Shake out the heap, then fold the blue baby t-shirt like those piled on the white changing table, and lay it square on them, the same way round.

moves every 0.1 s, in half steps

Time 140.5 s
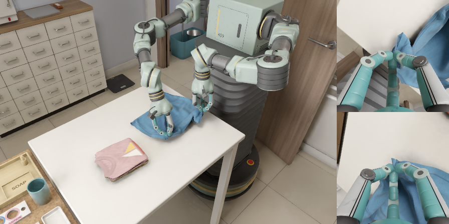C540 R496691440527590466441543568002t500495647i508507647m492506647e472623530 L533680466508599491411503454000t500508647i506496647m493495648e576607422

R497494506490500490500 L489482515491500492500
R497494506490500490500 L491482513491500492500
R499494507488500489500 L491484513490500490500
R500496506488500489500 L489486515487500491500
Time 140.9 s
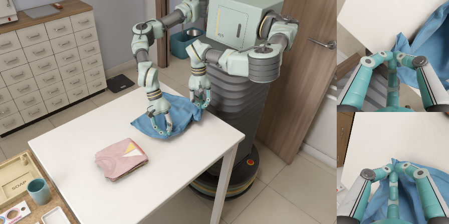C540 R495690441531586461443550565002t500495647i508507647m492506647e470626533 L532677468512598486411505454000t500508647i506496647m493495648e570603425

R497498509487500488500 L488488516487500488500
R497498506485500486500 L488492516487500488500
R497498509484500485500 L488496516485500486500
R496498507484500485500 L489500515484500485500
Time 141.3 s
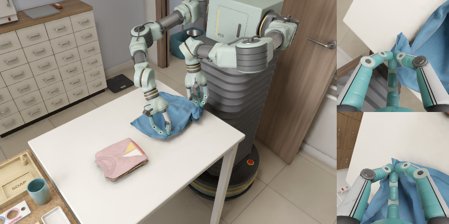C540 R495690441538579453448561560002t500495647i508507647m492507647e468630538 L530676470520595478412507454000t500508647i506496647m493495648e561598431

R496498510482500484500 L489504515482500484500
R495498509481500485500 L489508515481500482500
R495500509481500482500 L488512516481500485500
R495502509481500482500 L485512516481500485500
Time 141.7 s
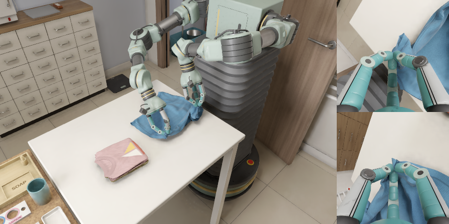C540 R494690442545570445453571553002t500495647i508508647m492507647e466637544 L528678472528590468413511453000t500508647i506496647m493495648e551596440

R495502509481502482500 L485514516484500488500
R495502509481502482500 L485518519487500488500
R496504510481500482500 L482522522490500490500
R496504510481500482500 L482524522490500490500
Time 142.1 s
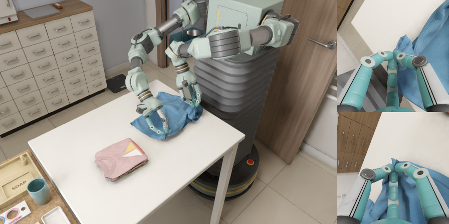C540 R493691443551559438461581545002t500495647i508508647m492507647e466644549 L525681475535585461413513452000t500508647i506496647m493495648e543597449

R496506510482500484500 L479524522493500493500
R496506510481500485500 L480526525494500495500
R495506509481500485500 L480526528
R493508510482500484500 L480526528496500499500
